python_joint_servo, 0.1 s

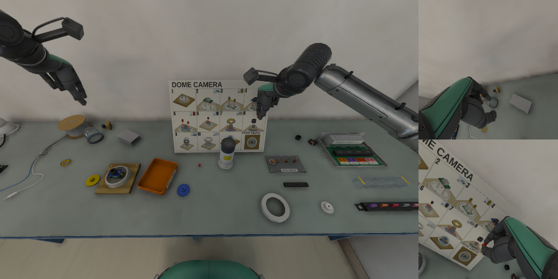R joints 81 50 -57 110 50 -84 50, 596 -177 880, 1 -1 -100, 100 1 1, 0, tips 15 36 124, 16 55 126, 6 44 73, -10 40 64, -21 39 58. L joints 85 68 -50 104 56 -93 55, 582 382 954, 0 0 -100, -87 -49 0, 14, tips 15 -26 125, 15 -67 126, 6 -43 75, -10 -40 66, -22 -39 60. Torso joints 143. Base. Head 0 32. Camera 203 -1 1177, 68 0 -74, 0 -100 0
right.servo_j([1.414, 0.866, -0.997, 1.918, 0.867, -1.475, 0.878])
right.gripper.move(0.000)
right.move_thumb(0.015, 0.036, 0.124)
right.move_index(0.016, 0.055, 0.126)
right.move_middle(0.006, 0.044, 0.073)
right.move_ring(-0.010, 0.040, 0.064)
right.move_little(-0.021, 0.039, 0.058)
left.servo_j([1.488, 1.193, -0.865, 1.819, 0.974, -1.620, 0.955])
left.gripper.move(0.014)
left.move_thumb(0.015, -0.026, 0.125)
left.move_index(0.015, -0.067, 0.126)
left.move_middle(0.006, -0.043, 0.075)
left.move_ring(-0.010, -0.040, 0.066)
left.move_little(-0.022, -0.039, 0.060)
torso.move(0.143)
base.move(0.000, 0.000, 0.000)
head.move(0.000, 0.563)

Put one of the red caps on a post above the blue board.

right.move_thumb(0.015, 0.038, 0.124)
right.move_index(0.016, 0.053, 0.125)
right.move_middle(0.006, 0.044, 0.072)
right.move_little(-0.021, 0.039, 0.057)
base.move(-0.008, 0.054, -0.002)
